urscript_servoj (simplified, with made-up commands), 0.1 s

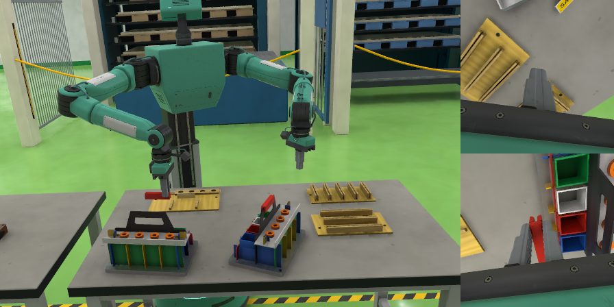R joints 84 55 -101 94 -95 74 -13, 603 -352 203, 0 0 -100, 80 -60 0, 15. L joints 79 20 -85 61 81 -85 -45, 740 134 230, 0 -2 -100, -100 -7 1, 0. Torso joints 838. Base. Camera 1870 -775 815, -83 45 -34, 49 87 -5
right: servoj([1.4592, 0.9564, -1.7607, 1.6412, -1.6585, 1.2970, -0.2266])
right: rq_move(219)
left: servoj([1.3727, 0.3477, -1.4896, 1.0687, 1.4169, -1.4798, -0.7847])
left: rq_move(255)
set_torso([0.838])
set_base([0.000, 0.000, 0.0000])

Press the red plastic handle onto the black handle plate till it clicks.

right: servoj([1.4660, 0.9301, -1.7362, 1.4864, -1.6207, 1.3137, -0.3523])
right: rq_move(255)
set_base([0.000, 0.000, 0.0004])
